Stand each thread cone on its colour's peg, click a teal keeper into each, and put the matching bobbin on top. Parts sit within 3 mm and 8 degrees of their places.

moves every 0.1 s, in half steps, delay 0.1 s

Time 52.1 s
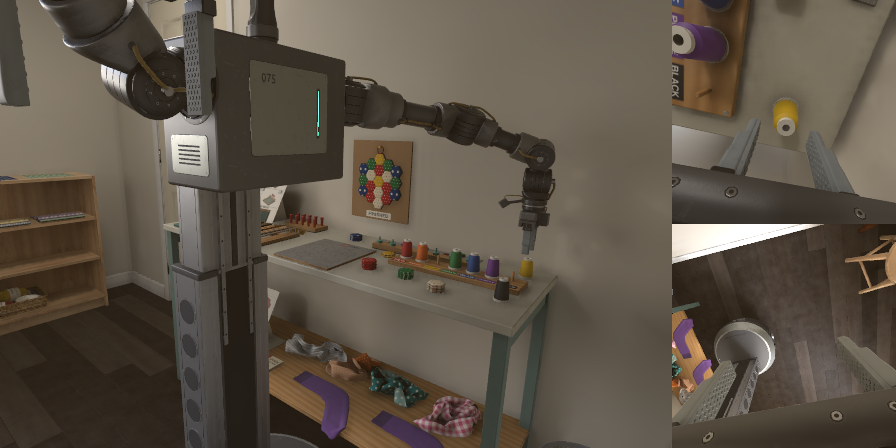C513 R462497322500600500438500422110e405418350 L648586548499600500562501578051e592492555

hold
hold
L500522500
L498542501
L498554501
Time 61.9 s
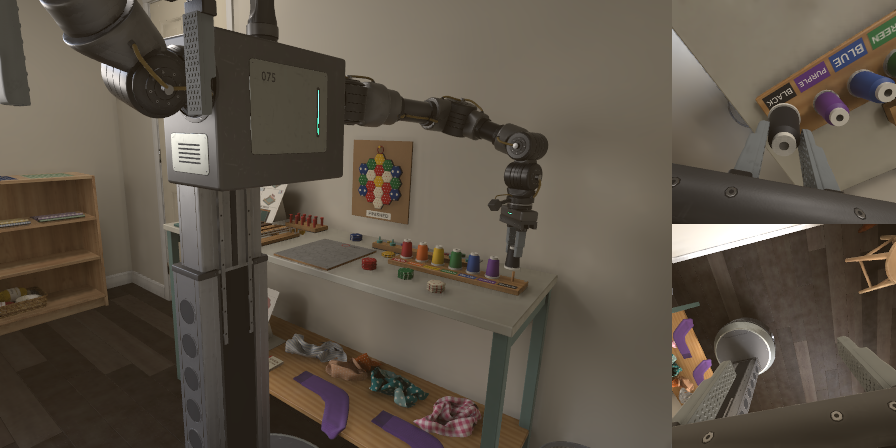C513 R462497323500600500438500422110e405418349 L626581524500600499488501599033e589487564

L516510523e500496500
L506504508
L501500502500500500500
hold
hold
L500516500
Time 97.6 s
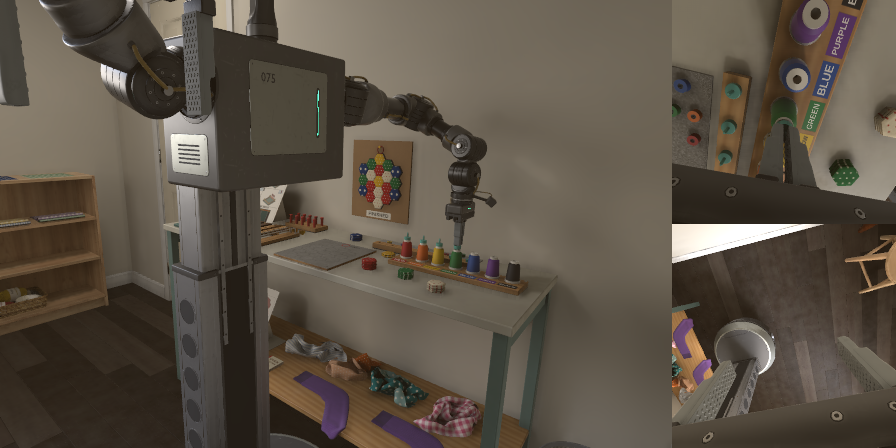C513 R462497323500600500438500422110e406418350 L596584555500600500438500422004e563483595

L500532500
L500534500
L498526501
L500510500
L500496500
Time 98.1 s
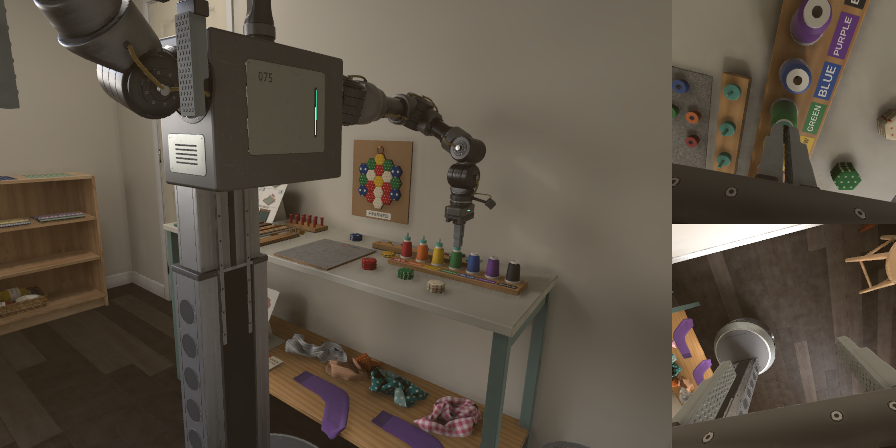C513 R461498322500600500438500422110e405418350 L596585555501600501438501422005e564483595

L500492500
hold
hold
L497496499
hold
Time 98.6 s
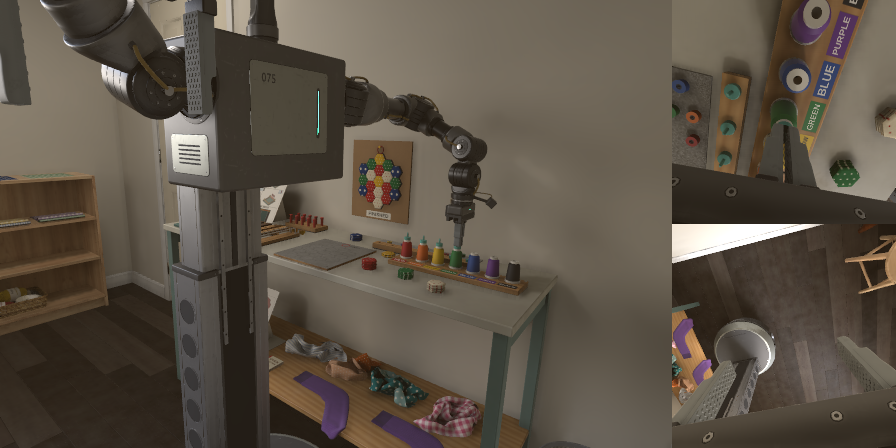C513 R462497323500600500438500422110e406418350 L596584555500600500438500422004e563483595

hold
hold
hold
L500502500
L499506498500500500514
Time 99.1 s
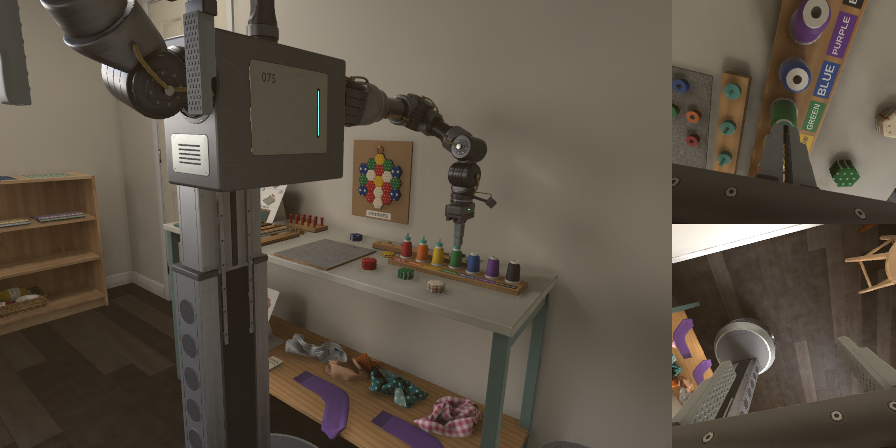C513 R462497323500600500438500422110e405418350 L596584555500600500438500422004e563482595

hold
hold
hold
L500500500
hold
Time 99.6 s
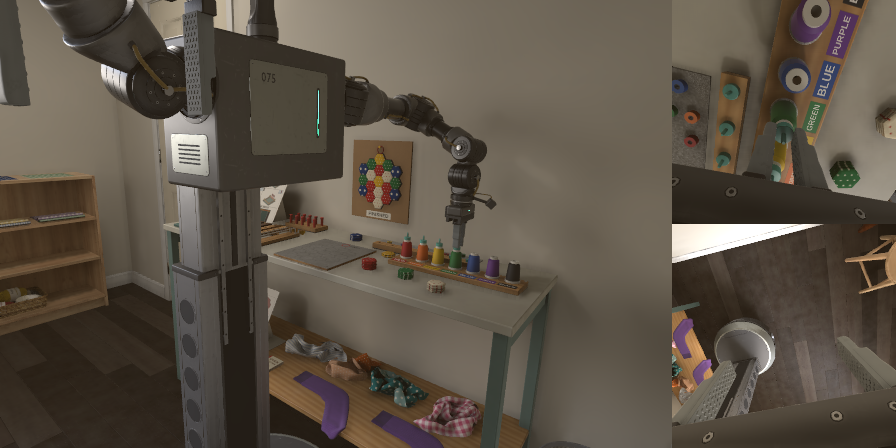C513 R462497323500600500438500422110e406418350 L596585555500600500438500422018e564483595

hold
L501474502500500500503
L499450507
Re502500499 L494456523e465494525
L485482546
L479514572
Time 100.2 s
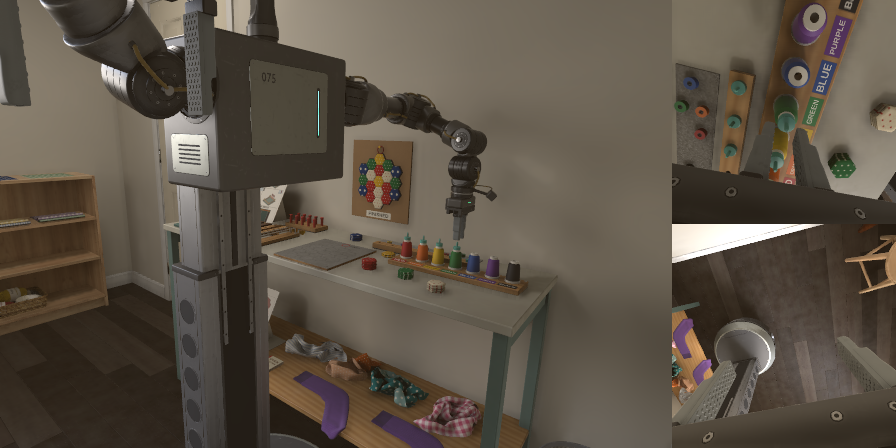C513 R462497323500600500438500422110e406418350 L596578557500600500438500422021e560481597

L476536593
L474548606
L475548603
L478546583
L485542562
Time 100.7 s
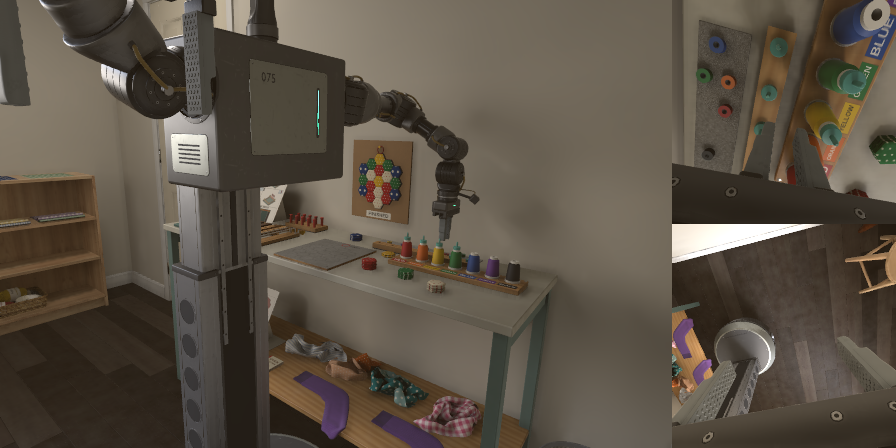C513 R462497323500600500438500422110e405418350 L590586578499600500438500422021e549479604

L492528533
hold
L500502500
hold
hold
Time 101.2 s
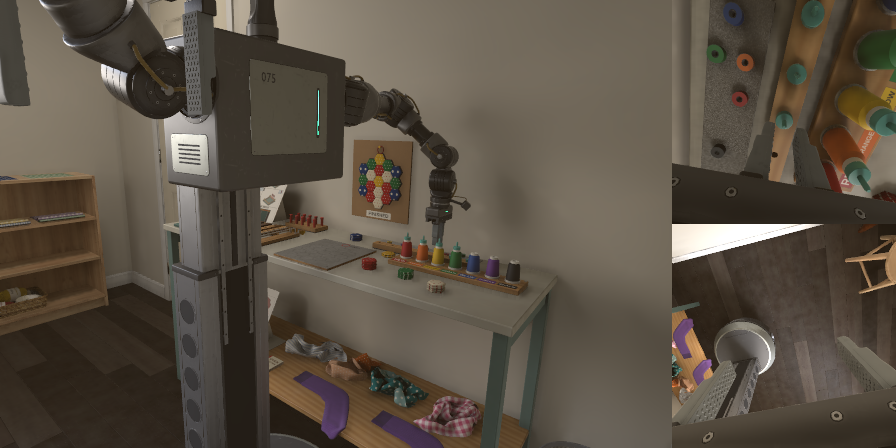C513 R462497323500600500438500422110e405418350 L588592587500600500438500422021e548479605

hold
L500514500
L502528499
L502534499
L502530499
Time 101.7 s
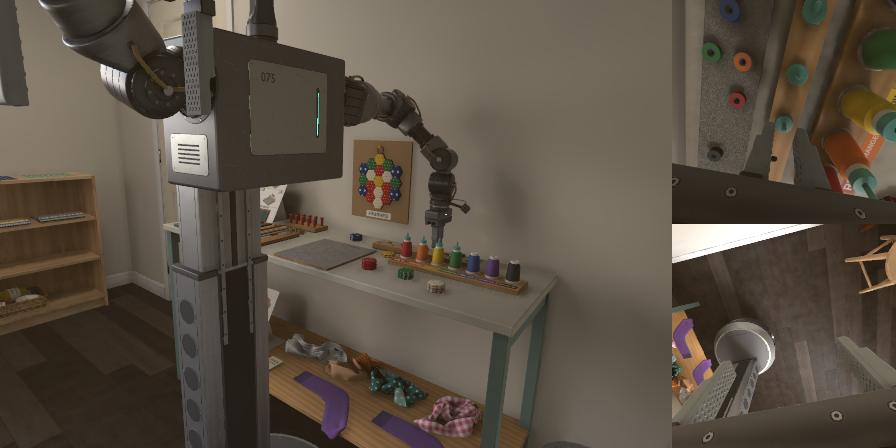C513 R462497323500600500438500422110e405418350 L588595586500600500438500422021e550480604

L500518500
L500508500
hold
L498500501500500500479
hold
hold
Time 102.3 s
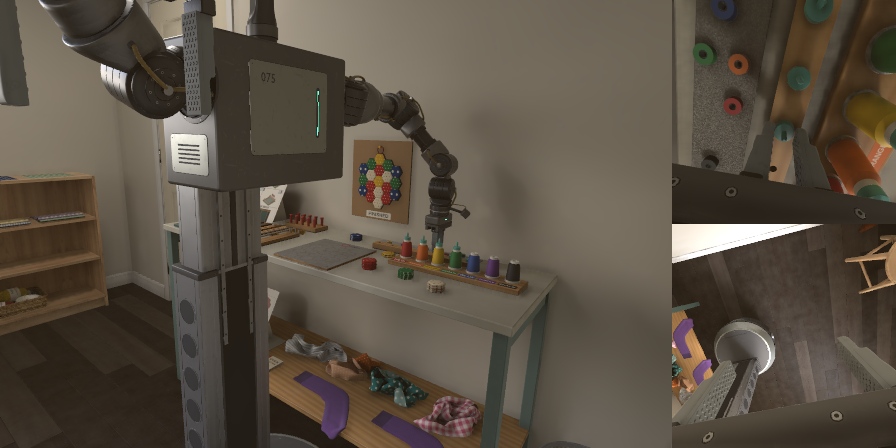C513 R462497323500600500438500422110e405418350 L588598586500600500438500422021e552481603

hold
hold
hold
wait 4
L497464499e473494514
L501430497e454486524
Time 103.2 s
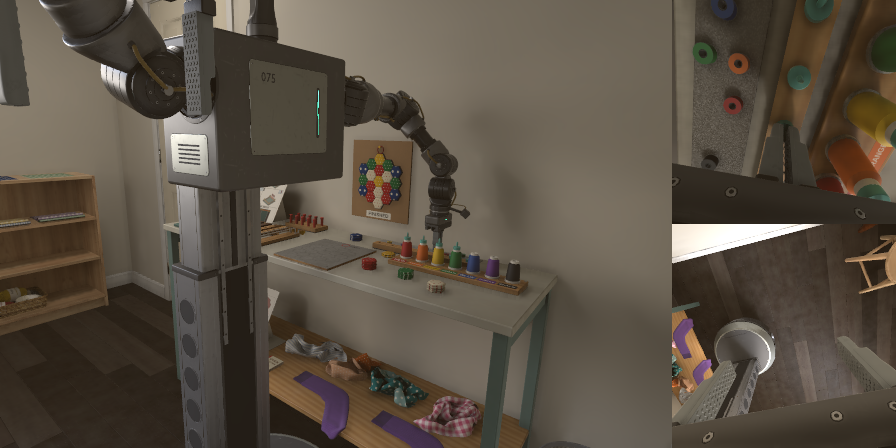C513 R462497323500600500438500422110e405418350 L588598587500600500438500422004e552481603

L506408486
L512412471
L525436444
L537466420
L550484400
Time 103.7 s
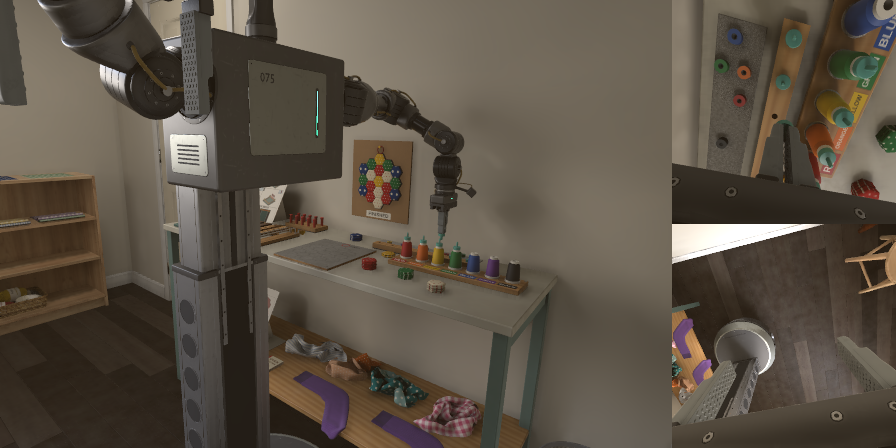C513 R461497323500600500438500422110e406418350 L591580579500600500438500422004e546478606

L553488389
L553486385
L549488389
L541498409
L530508432
